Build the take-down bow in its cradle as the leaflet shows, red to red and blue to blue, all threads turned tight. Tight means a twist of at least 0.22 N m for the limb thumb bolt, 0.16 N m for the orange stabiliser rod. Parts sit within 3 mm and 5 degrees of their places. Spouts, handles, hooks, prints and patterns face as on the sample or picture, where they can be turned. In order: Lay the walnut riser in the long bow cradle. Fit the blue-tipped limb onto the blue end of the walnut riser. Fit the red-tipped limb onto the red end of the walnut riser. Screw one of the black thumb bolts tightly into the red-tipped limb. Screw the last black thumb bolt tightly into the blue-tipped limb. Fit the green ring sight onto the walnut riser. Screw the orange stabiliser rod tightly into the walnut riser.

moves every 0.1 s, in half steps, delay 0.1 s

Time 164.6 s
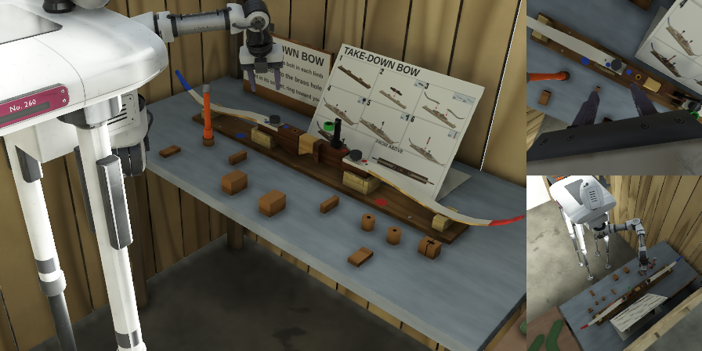C531 R501663637510596527599490498056e411617596

R386498558477454501500e458504489
R387498557477454501500e464504489
R387500557479454503500e471504491
R393498554479456503500e479506494
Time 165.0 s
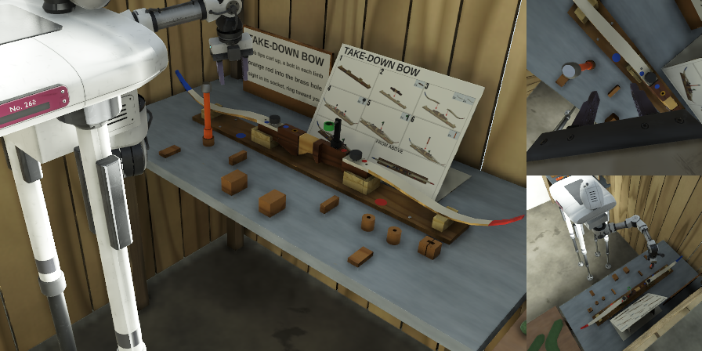C531 R478662648503599513595493531056e402618593

R401498551480460502500e486504496
R421498541484468503500
R443500529490476504500
R472500514496488501500
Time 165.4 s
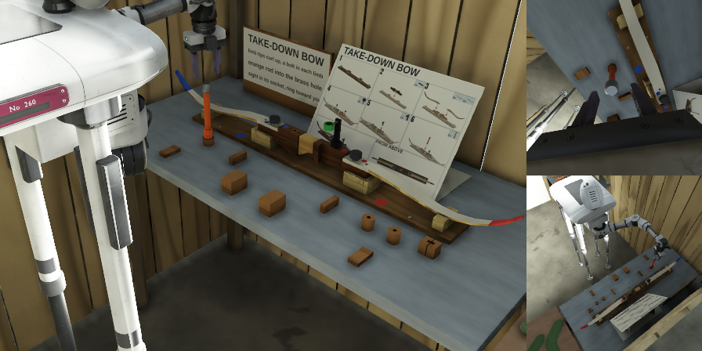C531 R460662657500600501583500555056e399619593

R488500505
R499498501500500500500
hold
hold
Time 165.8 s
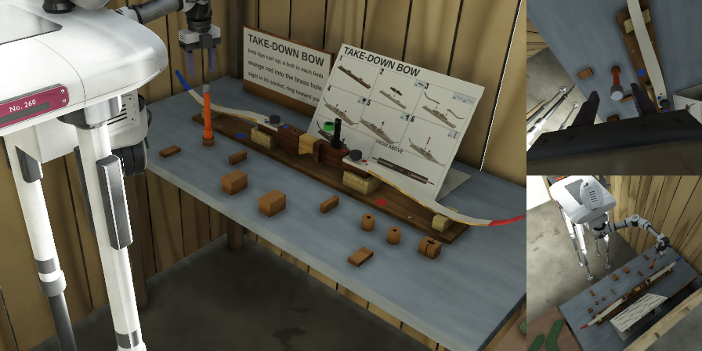C531 R457662659500600499581501558056e399619593

R511516488
R517532477
R518548476
R512552484e490518501
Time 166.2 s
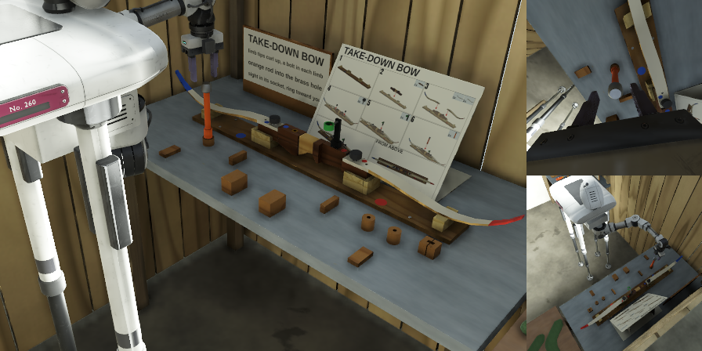C531 R459666656499600499581501558056e398621593

R506548492
R501536499
R500520500
R500508500
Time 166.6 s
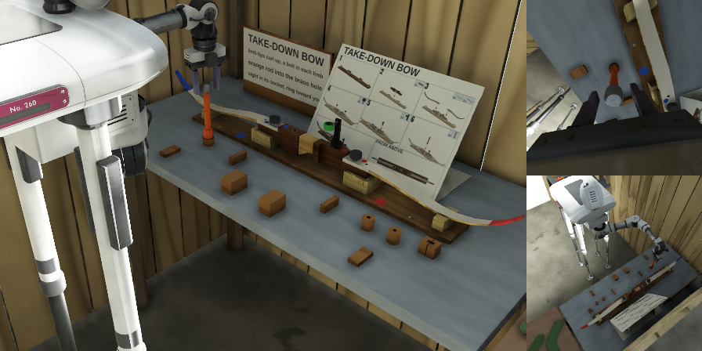C531 R461674654499600499581501558056e396624593

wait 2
R500500500501500501460
R500500500501500501460
R500500500500500500460
hold
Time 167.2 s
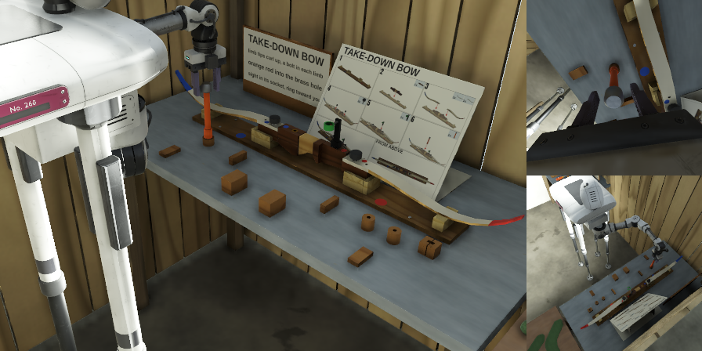C531 R461675654499600500581501558056e396625593

R500500500500500500460
R500500500500500500471
hold
hold
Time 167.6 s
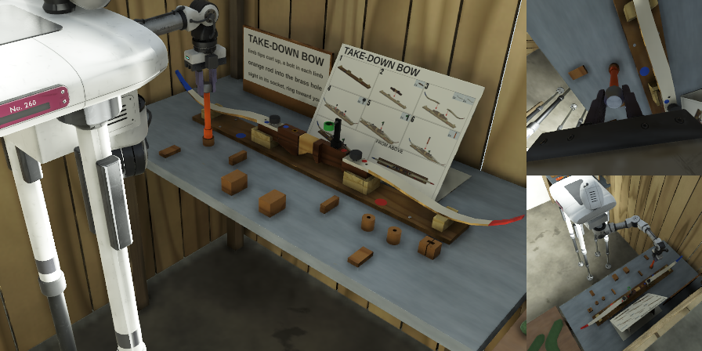C531 R461675654499600500581501558029e396625593

R500488500
R500466500
R500434500
R500404500e516452494
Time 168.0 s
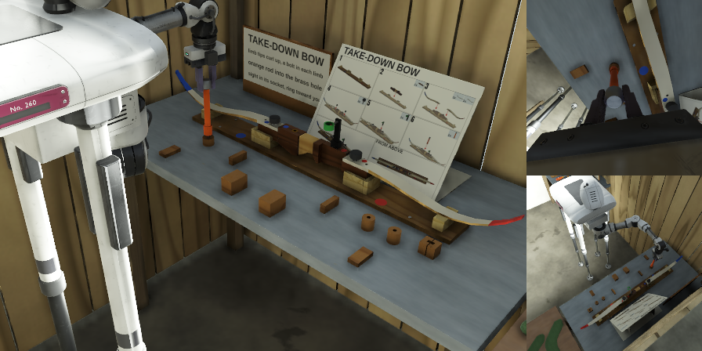C531 R460671654499600499581501558029e397624593

R519398494500490500500e530444495
R554412482500474500500e548448500
R588440473500458500500e561464505
R610462467500446500500e572470509
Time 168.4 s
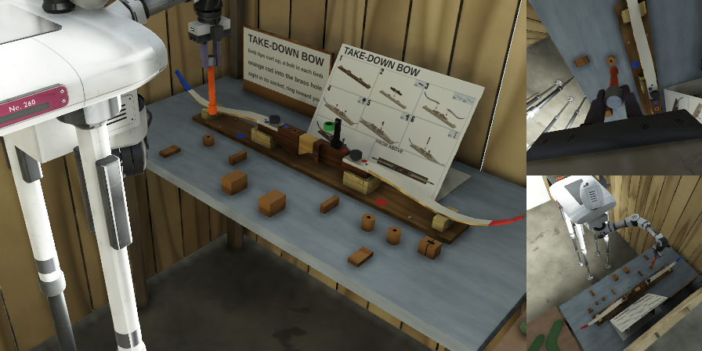C531 R467652652499600499574501567029e402614592

R617476463500442500500e577476509
R619480462500440500500e583478507
R620482461500440500500e588480503
R620484461501440499500
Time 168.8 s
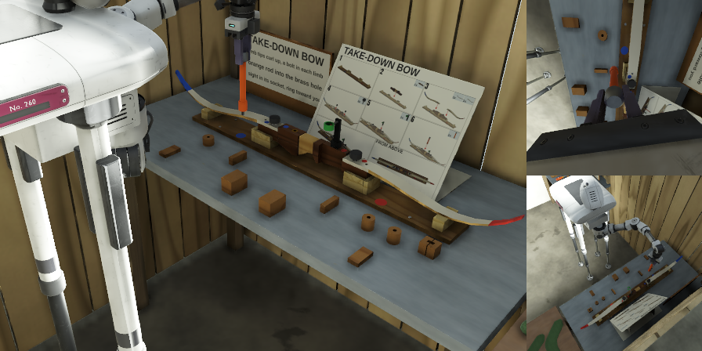C531 R490647645499600499541501591029e418609594

R617486460501442499500
R612494460501442499500
R596500463499450499500e576494492
R574504472500462497500
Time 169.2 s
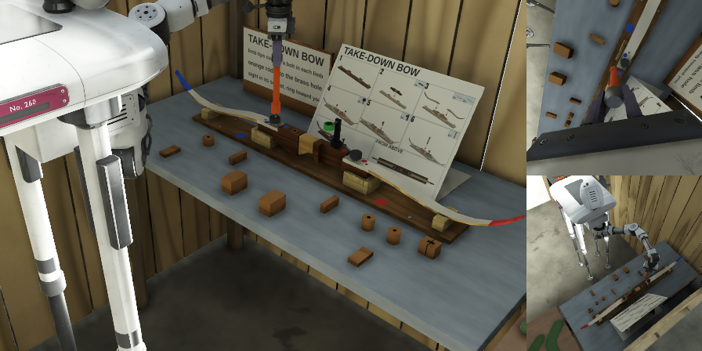C531 R514645638499600500502500600029e436607594

R544502483501476499500
R517500493
hold
hold
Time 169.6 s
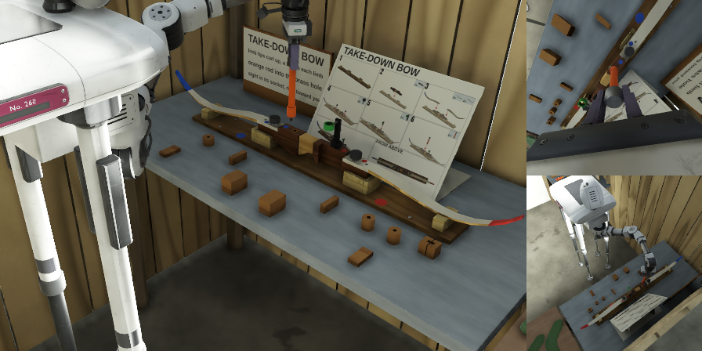C531 R522646635500600501488499599029e445606593

R500500500
R501502499
R508510501500494500500
R514520501499490501500
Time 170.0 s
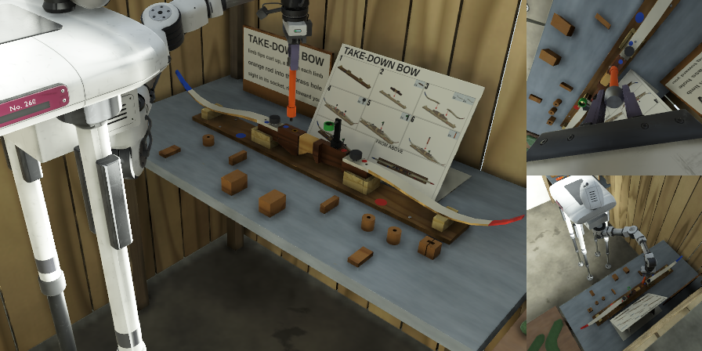C531 R522646635500600500488500599029e445606593

R518528503499488501500
R515532502500490500500
R510526502
R503518500
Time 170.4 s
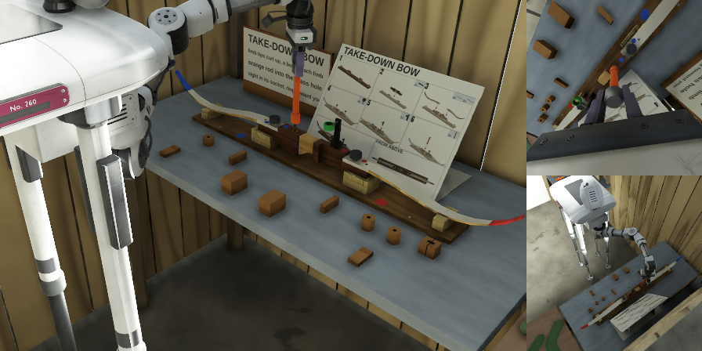C531 R525652635500600500480500598029e447609593

R500512500
R500512500
R500508500
hold
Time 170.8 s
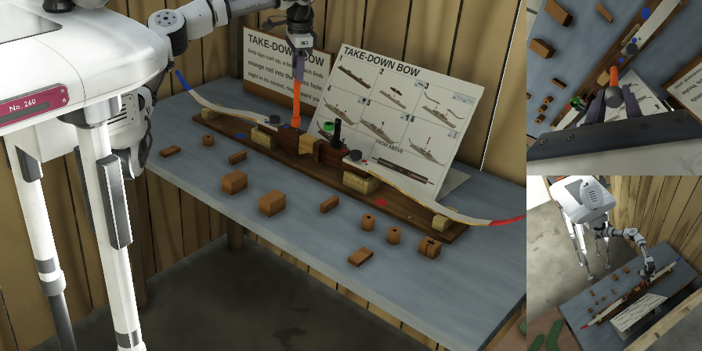C531 R525654635500600500480500598029e447611594

hold
R501500501
R503494503499500499500
R504488502
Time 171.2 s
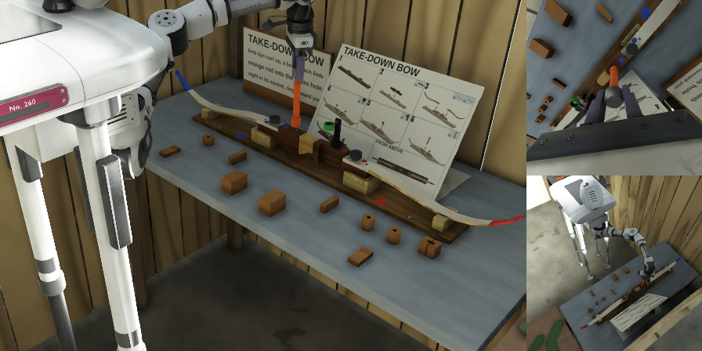C531 R526654635500600500480500598029e447611594

R500484500
hold
hold
hold
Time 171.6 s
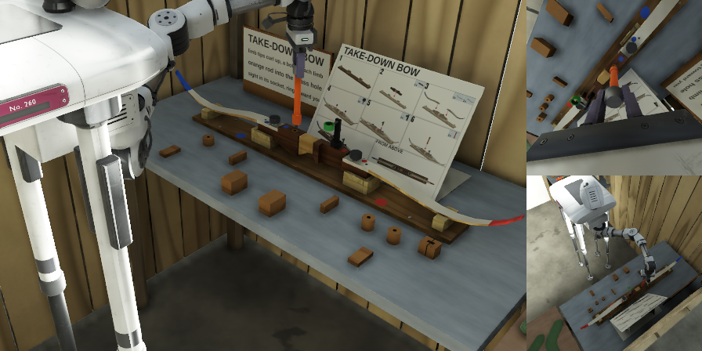C531 R526652635501600500480500598029e448610594

R500504500
R500508497500500503500
R500512500
R500510500e500496497
R500508500
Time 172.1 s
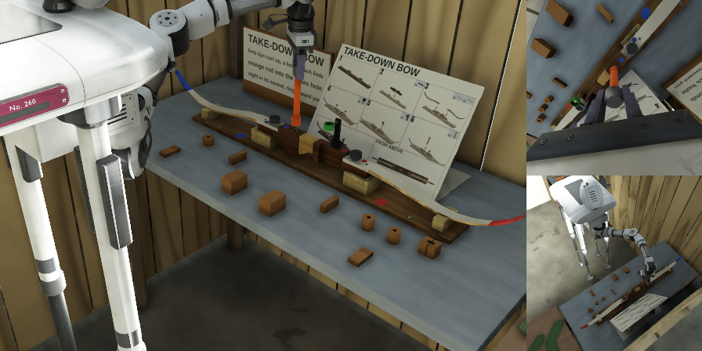C531 R526654635499600500480500598029e448611594

R499506499
hold
hold
R500500500
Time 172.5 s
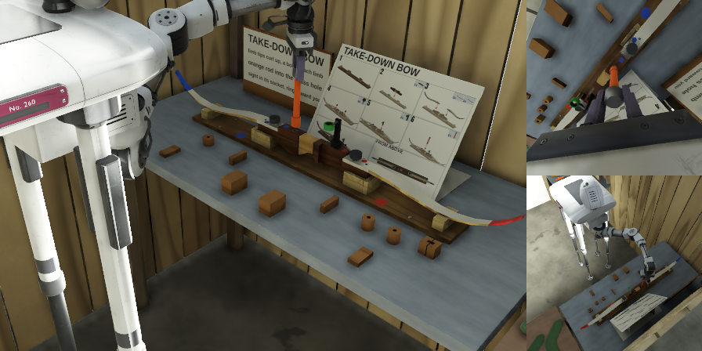C531 R526654635500600500480500598029e447610594

R500496500
R497494500
R496494498
R496500498
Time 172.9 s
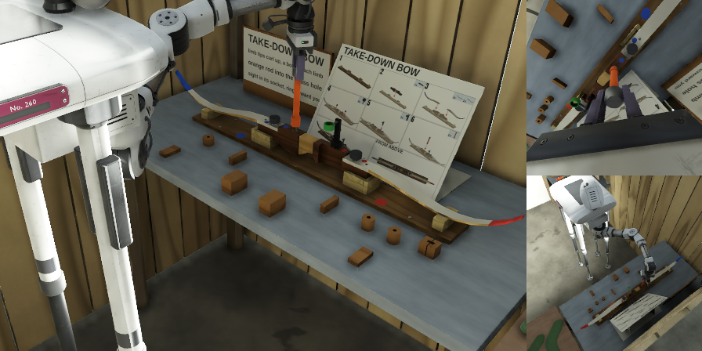C531 R525654635499600500480500598029e448610594

R497504500
R499508501
R500506500
hold
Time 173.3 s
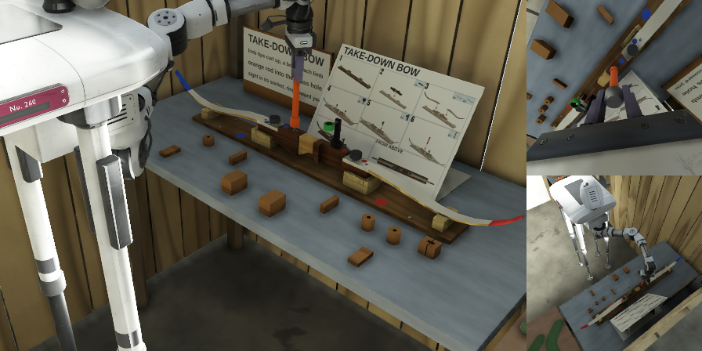C531 R525654635499600500480500598029e447610594

hold
hold
R501500501
R501496501
R501494499
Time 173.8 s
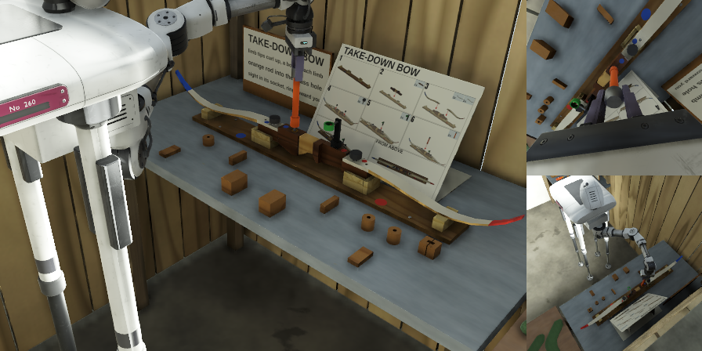C531 R525654635499600500480500598029e447610594

R503494497
R503500497
R501506499
R500508500
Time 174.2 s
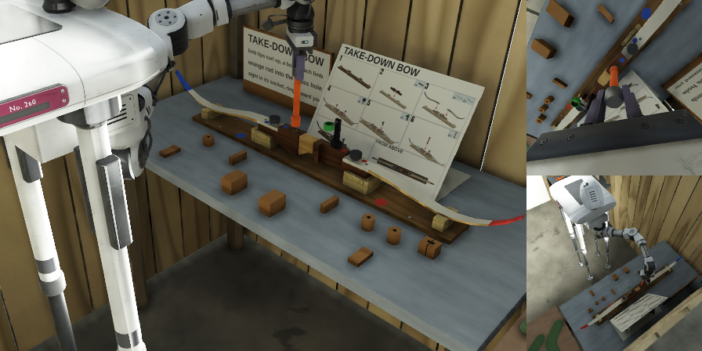C531 R526654635499600500480500598029e447610594

R499506501
hold
hold
R500500500
R500496500
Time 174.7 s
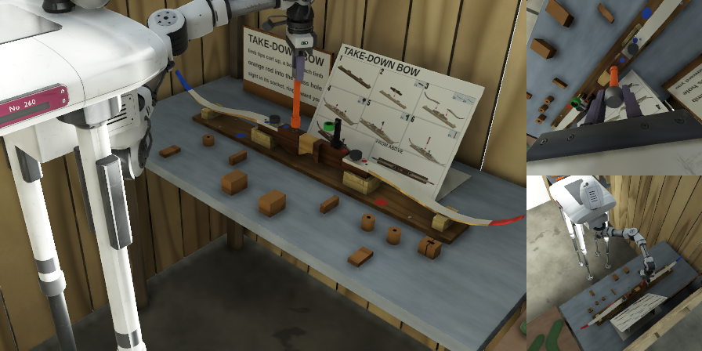C531 R525654635500600500480500598029e447610594

R500494503
R500494506
R500500506
R500506503
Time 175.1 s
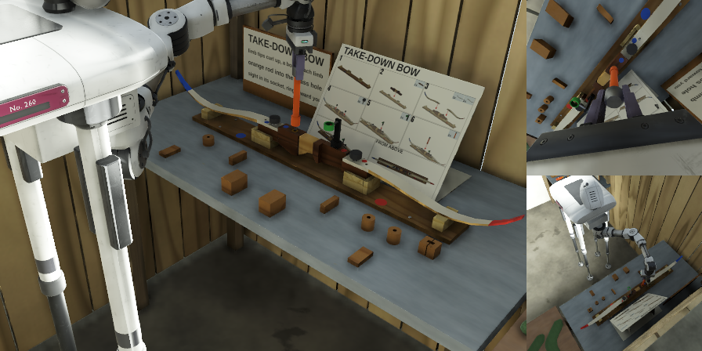C531 R525653636499600500480500598029e448610594

R500508500
R499506499
R500504500
hold
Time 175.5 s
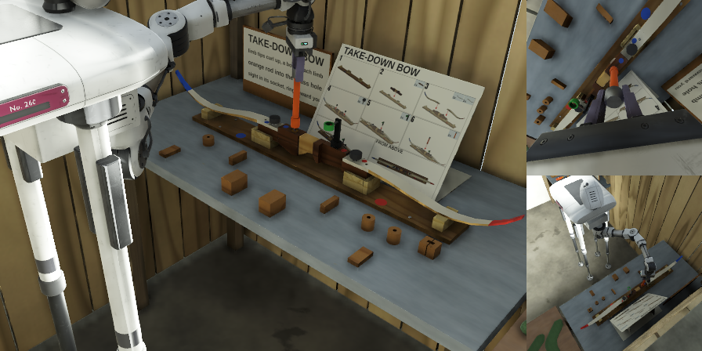C531 R525655636499600500480500598029e447611594

R500500500
hold
hold
R500504500
R500510500
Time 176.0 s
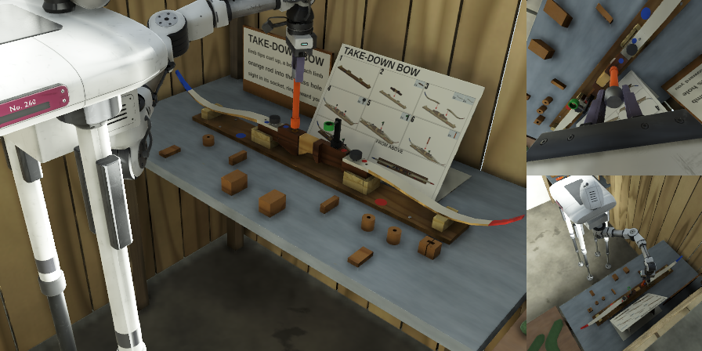C531 R525655636499600500480500598029e447611594

R500514500
R500512500500506500500
R500506500500532500500
R500504500500562500500e499506501
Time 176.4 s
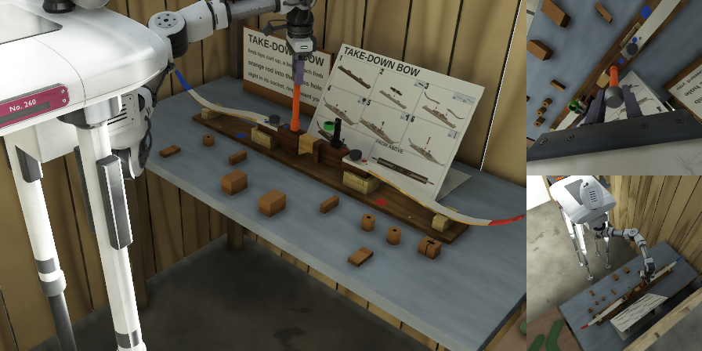C531 R525657636500600500483500599029e447612595

R500504500500592500500
R500504500500610500500e501510504
R499504501500618500500
R499504501500620500500e505512506
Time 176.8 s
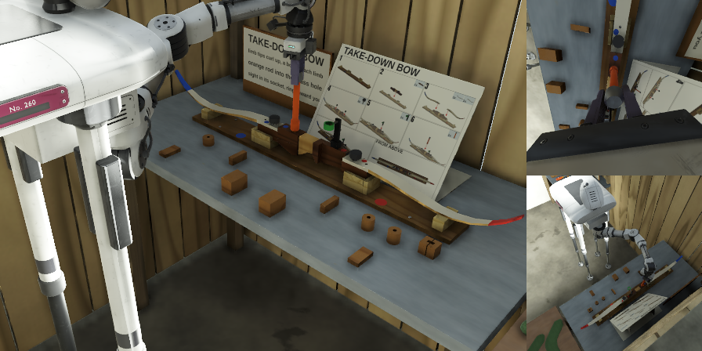C531 R525657635500600500546500589029e447614595

R499504501501620501500
R501504501501620501500e505510503
R500504503501620501500
R500504503501622501500e505510503
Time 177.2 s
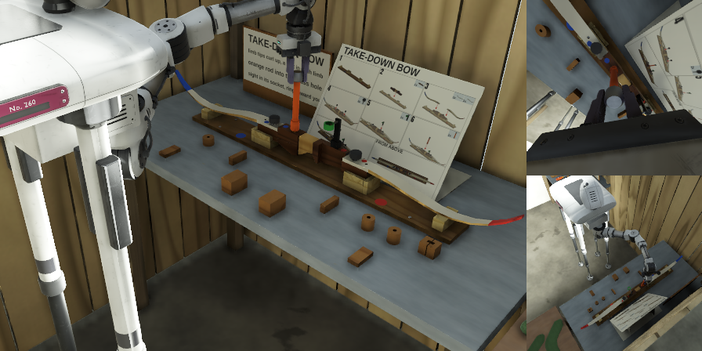C531 R525657635499600499596501526029e447616596

R500504503500622500500
R500504503501620501500e501508501
R501504501501620501500
R499504501500620500500e499506501
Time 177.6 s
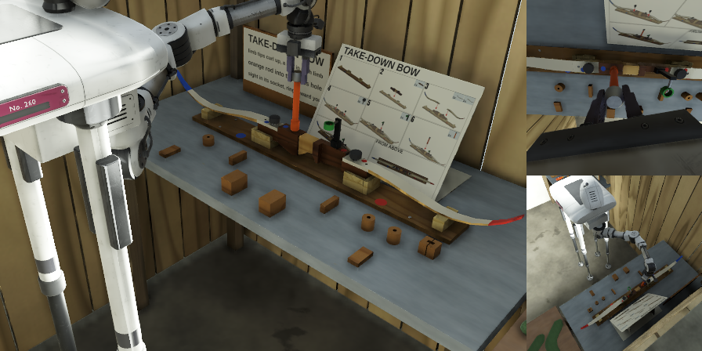C531 R525657635499600499584501446029e448618597

R500504503500620500500
R500504503501620499500e497508503
R501504501501620499500
R501504501501620499500e497506503
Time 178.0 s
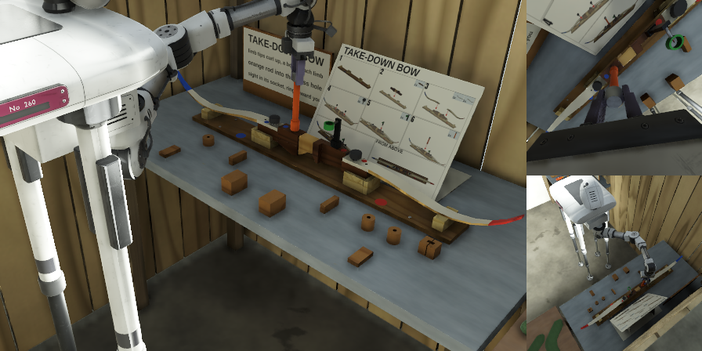C531 R525657635498600499517500402029e448620597

R501504501501620499500
R501504501501620499500e497504503
R501504501501622499500
R501504501500622500500e499506501
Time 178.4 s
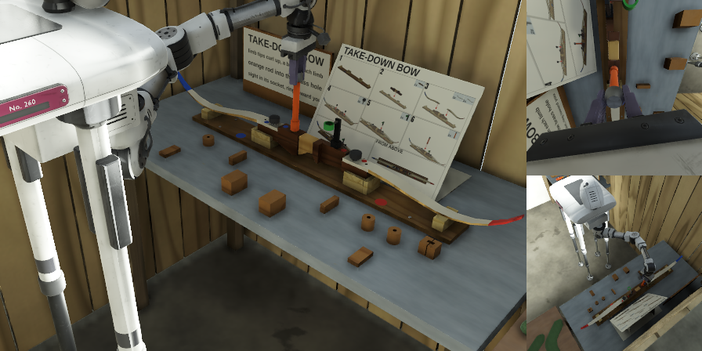C531 R525657635498600500439499421029e448621598

R501504501500620500500
R501504501500620500500e499506501
R501504501500620500500
R501504501500620500500e497502500
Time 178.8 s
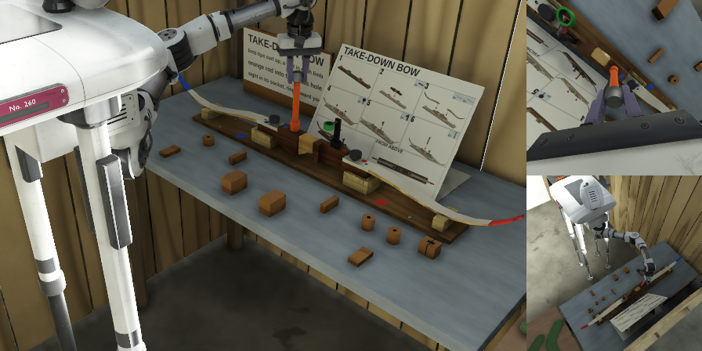C531 R525657636499600500400499492029e448622598

R501504501500620500500
R501504501500618500500
R500504500500606500500e500508503
R500504500500586500500
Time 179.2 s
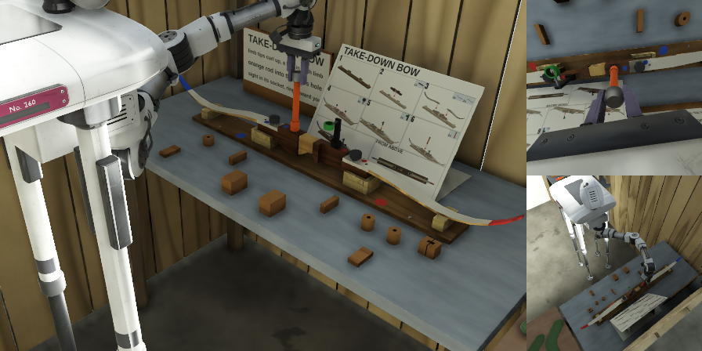C531 R525657636499600500426499567029e448624598

R500504500500552500500
hold
R501504501500504500500
hold
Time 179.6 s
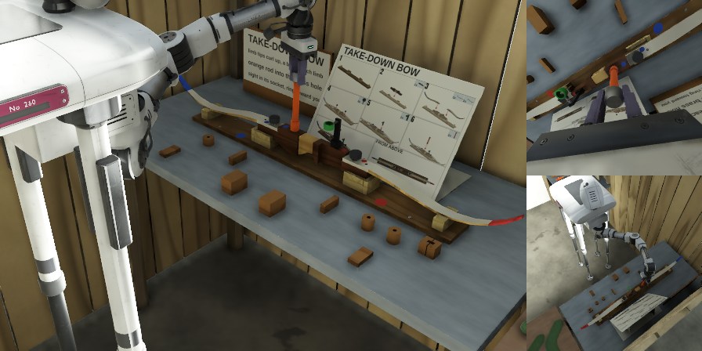C531 R525657636499600500450499587029e448624598

hold
R500504500500494500511
R500504500500484500500
R500504500500460500500e497494500
R500504500500432500500
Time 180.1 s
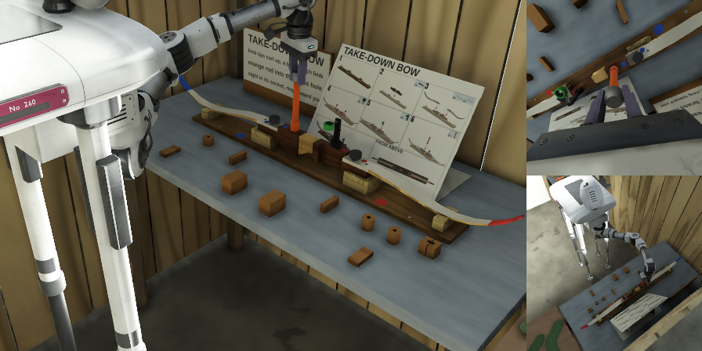C531 R525657635499600501446499584029e448624598

R500504500500406500500
R500500500500390500500e499496499
R500498500500384500500
R499498501500382500500e497490497
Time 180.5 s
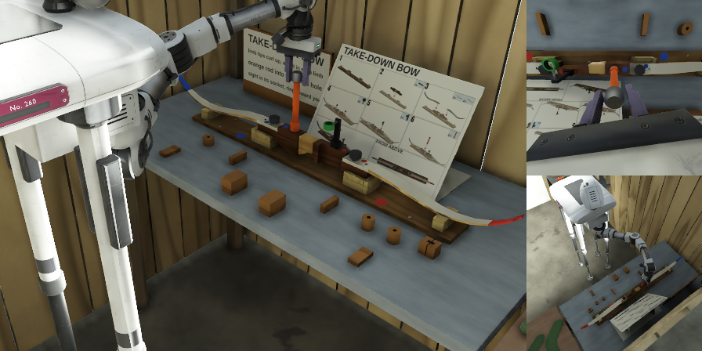C531 R525658635499600500409499541040e448624598

R500500500500382500500
R500500500500382500500e501492499
R501500499500382500500
R500500500500382500500e501492499
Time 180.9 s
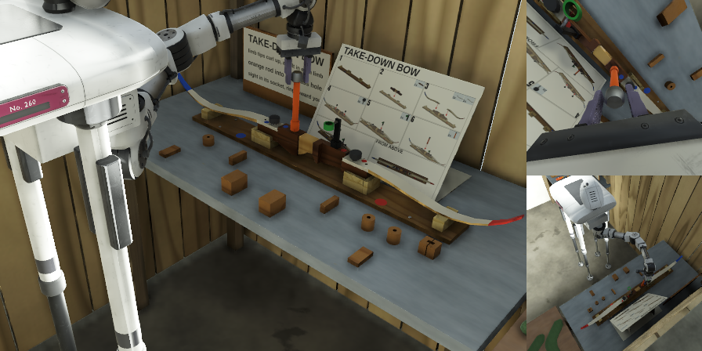C531 R525658636499600500408499461040e448622598

R500500500500382500500
R499500501500382500500e499492499
R500500500500382500500
R500500500501382501500e503488497
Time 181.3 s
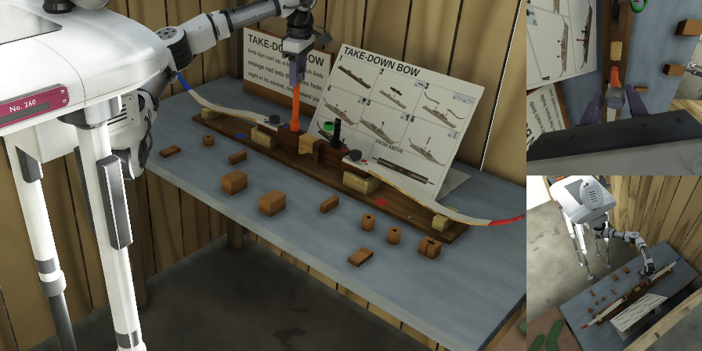C531 R525658636499600500466500406040e448621598

R500500500499382501500
R500500500500382500500e500490497
R500500500500380500500
R500500500501382501500e499486496
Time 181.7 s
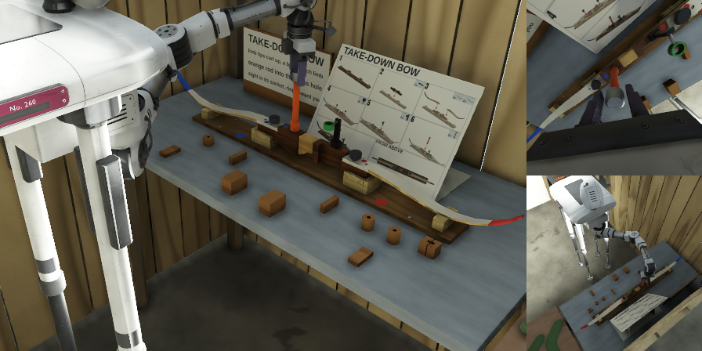C531 R525658636498600499545500411040e448620597

R499498499500382500500
R499498499500382500500
R500500500500382500500e497492497
R501502501500382500500
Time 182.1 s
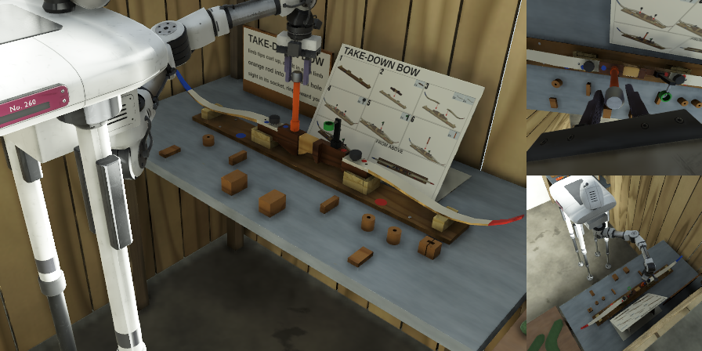C531 R525658635499600499596501473040e447618597

R500500500500382500500e500486497
R500500500500382500500
R500498500500382500500
R500500500500382500500e499486496
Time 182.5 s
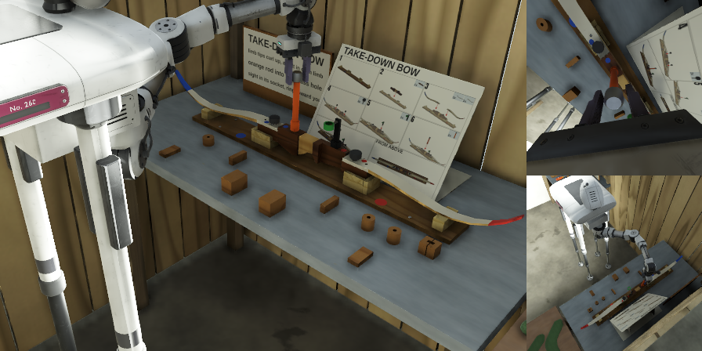C531 R525658635499600499585501552040e447616596

R500500500500380500500
R500500500500384500500
R500500500500396500500e500488497
R500500500501416501500
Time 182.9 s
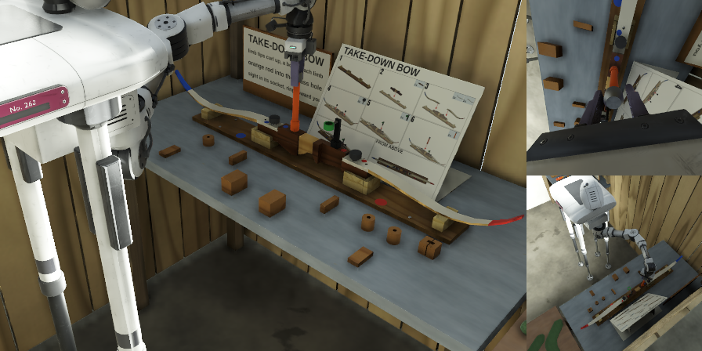C531 R525658636499600499520501598040e447613595

R500498500501450501500
R501500499500480500500
hold
hold
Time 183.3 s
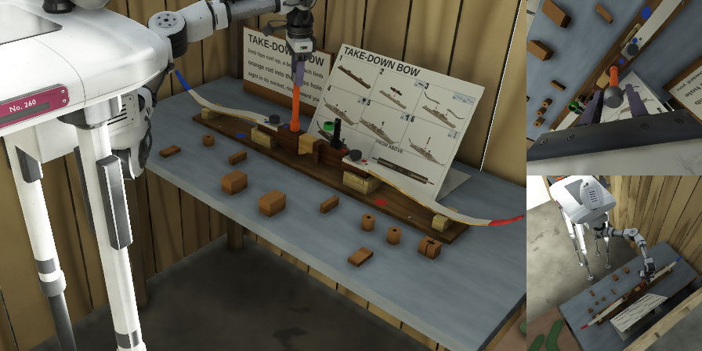C531 R525658636499600500480500598040e447612595

hold
R500500500500504500460
R500500500500510500500
R500500500500536500500
R500500500500564500500e499504501
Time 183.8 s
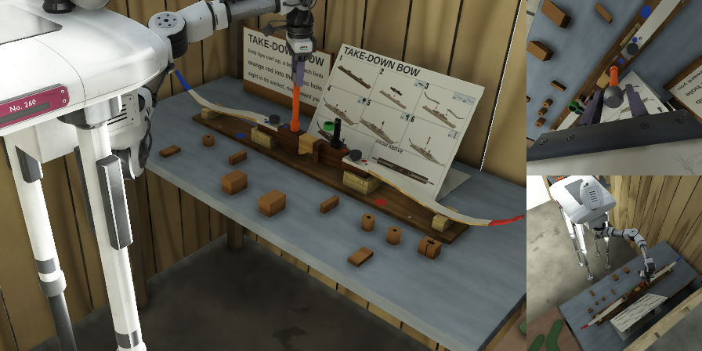C531 R525658636499600500483500599040e447612595

R500500500500592500500
R499500501500608500500
R499500501500616500500e501512504
R499500501500618500500
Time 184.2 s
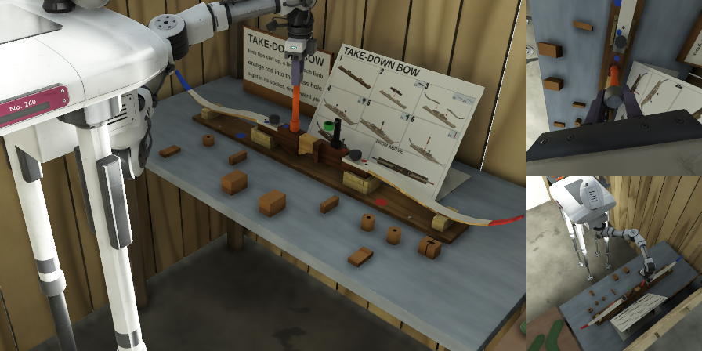C531 R525658635499600499539501592029e447614596

R499500501499618499500e503508503
R499500501499618499500
R500500500499620499500
R500500500499620499500e503510503
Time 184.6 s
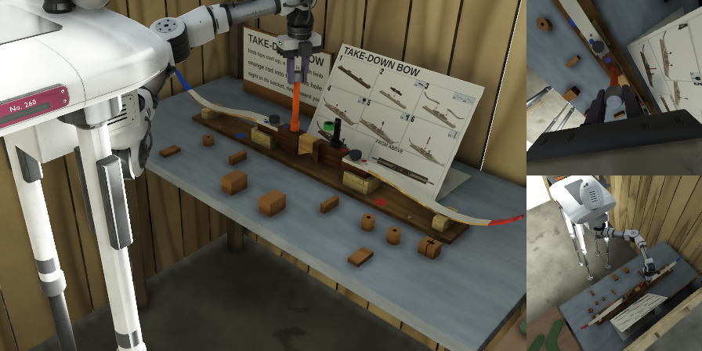C531 R525658635499600499594502534029e447616596

R500500500499618499500
R500500500499618499500e503506503
R500500500499620499500
R500500500499620499500e503506503
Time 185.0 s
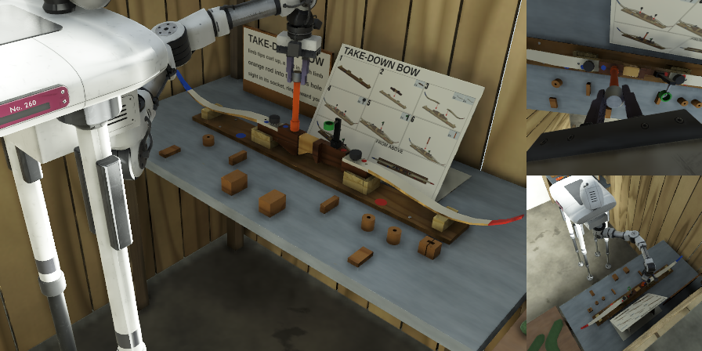C531 R525658635498600499589501454029e448618597

R500500500499618499500
R500500500500618500500e501506501
R500500500500620500500
R500500500500620500500e503506503
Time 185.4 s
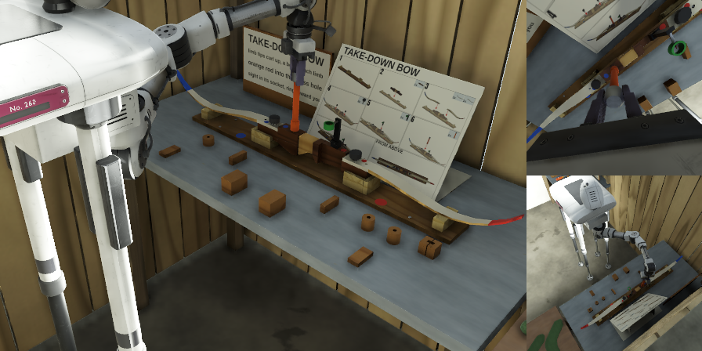C531 R525658636498600500526500403029e448620597

R501500499500618500500
R501500499500618500500e501502501
R501500499500620500500
R501500499500620500500e504502502
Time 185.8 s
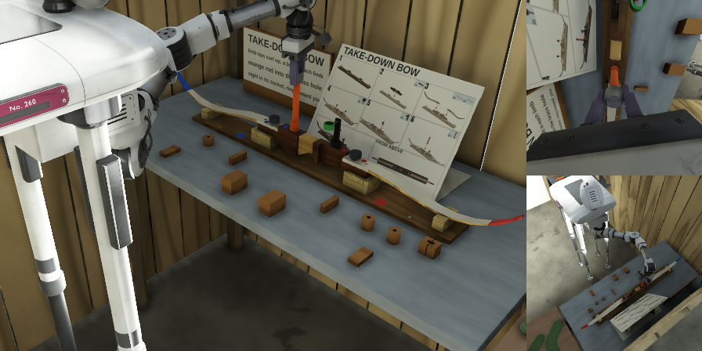C531 R525658636499600500447500415029e447622598

R501500499500620500500
R501500499500618500500e504504502
R501500499500618500500
R501500499500620500500e503502500
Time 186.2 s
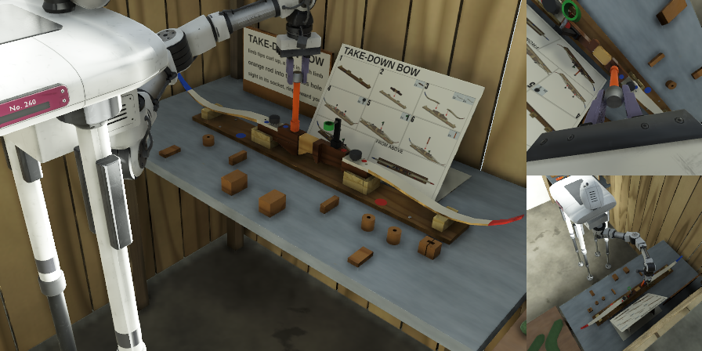C531 R525658636499600500402499482029e447623598

R500500500500620500500
R500500500500616500500e500502500
R500500500500604500500
R500500500500586500500
